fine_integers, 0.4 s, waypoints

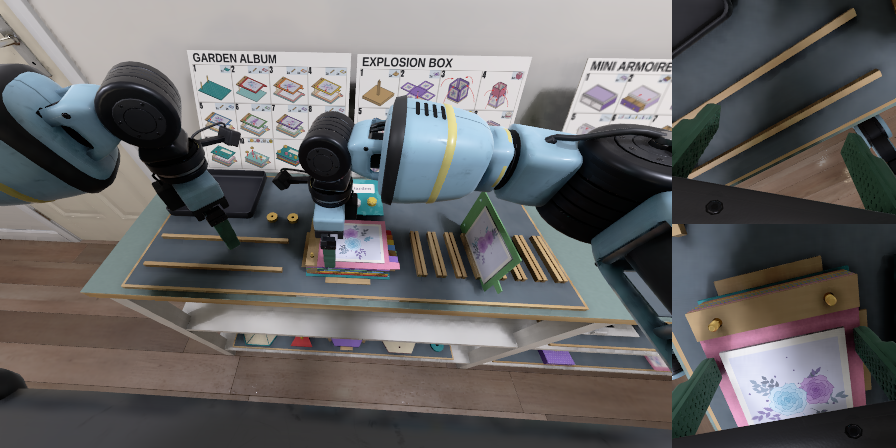R 496 26 58, 0 0 -100, 100 0 0, 107. L 474 231 117, 0 0 -100, -70 -71 0, 98. Base. Head 3 51. Camera 224 4 440, 63 3 -78, 5 -100 0
49585,2616,5783,-22189,-22227,20,10664,47405,23092,11687,-29010,11960,21,9751,0,0,0,507,8918

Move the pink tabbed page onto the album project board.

49581,2613,5681,-22189,-22226,8,8164,47404,23091,11688,-29010,11960,19,9751,4,-1,0,504,8918
